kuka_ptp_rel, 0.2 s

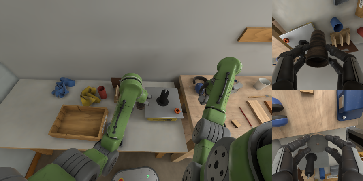R joints 35 -5 72 45 59 -147 -138, 452 -457 167, 0 0 -100, -96 29 0, 37, tips 19 -26 146, 18 27 146, -18 27 146, -18 -27 146. L joints -36 28 -15 126 60 -150 -24, 479 -84 205, 35 -22 -91, 51 86 -1, 37, tips 19 26 146, 18 -27 146, -18 -28 146, -18 28 146. Torso joints 845. Base. Camera 107 -12 788, 59 -7 -80, -13 -99 0

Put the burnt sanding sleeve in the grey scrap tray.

R: PTP_REL {A1 0.02, A2 0.11, A3 -0.10, A4 -0.04, A5 -0.02, A6 0.04, A7 -0.05}
R: GRIP(22.7)
R: SET_index({index_x 0.0, index_y 0.0, index_z -1.0})
L: PTP_REL {A1 2.64, A2 -6.27, A3 0.47, A4 6.09, A5 1.84, A6 -2.39, A7 2.03}
L: GRIP(22.6)
